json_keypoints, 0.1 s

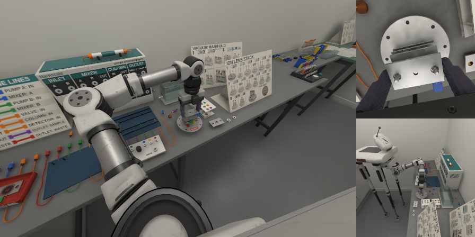R 659 -198 98, -5 -1 -100, 15 -99 1, 75. Base. Camera 248 -21 505, 67 -18 -72, -26 -96 0
{"arm": {"points": [664.7, -195.8, 217.8, 651.8, -150.5, 97.7, 666.1, -244.6, 98.3]}, "base": [0.0, 0.0, 0.000]}

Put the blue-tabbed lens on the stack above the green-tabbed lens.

{"arm": {"points": [661.5, -198.4, 216.0, 652.9, -156.8, 96.0, 665.7, -241.0, 96.1]}, "base": [-0.1, 0.1, 0.000]}
